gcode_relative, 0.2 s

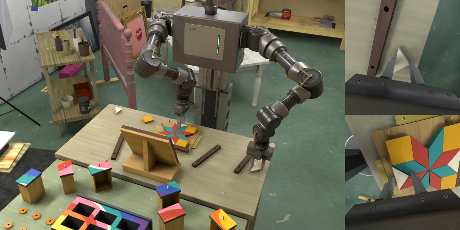R 300 -49 857, 15 1 -99, 99 1 15, 44. L 458 404 842, 0 0 -100, 5 100 0, 36. Base. Camera 1756 539 1948, -77 -33 -55, -40 91 1

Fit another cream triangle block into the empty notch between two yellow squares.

T1 G91 G1 X4.6 Y-0.3 Z0.8
T2 G91 G1 X-0.1 Y-1.1 Z17.4 A-0.1 B0.1 C-0.6 S31.7
